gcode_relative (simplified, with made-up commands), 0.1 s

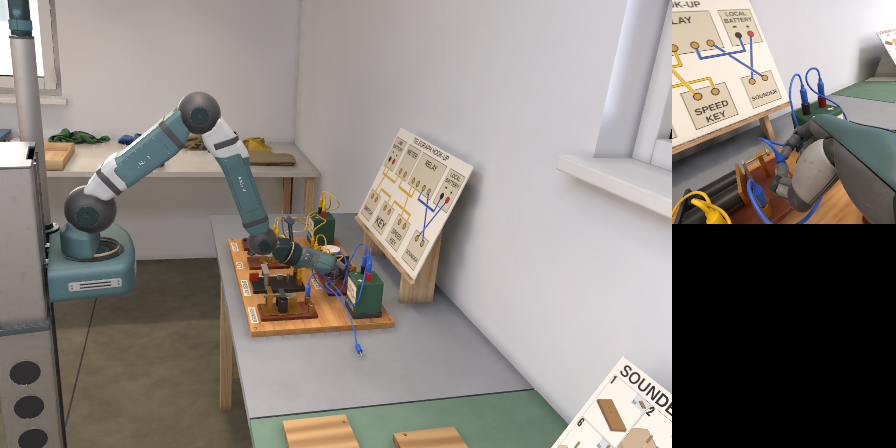R 672 -66 90, 69 44 -58, 55 -83 2, 1, tips 17 35 106, 20 58 109, 6 45 62. Base. Camera 38 -1443 755, 39 86 -33, 92 -39 7

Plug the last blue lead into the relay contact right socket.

G91 G1 X0.0 Y0.0 Z0.0 A0.0 B0.0 C0.0 S0.0
